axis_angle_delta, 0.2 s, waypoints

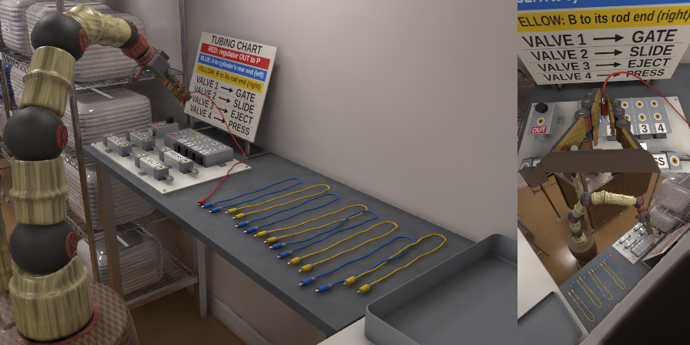R 622 472 198, 67 1 -74, 3 -100 1, 11. Camera -170 -1027 635, 54 75 -39, 81 -59 0

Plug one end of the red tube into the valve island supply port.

position: 2.0 4.3 -3.2; rotation: 0.10 -0.99 0.07 7.4; gripper: 0.4
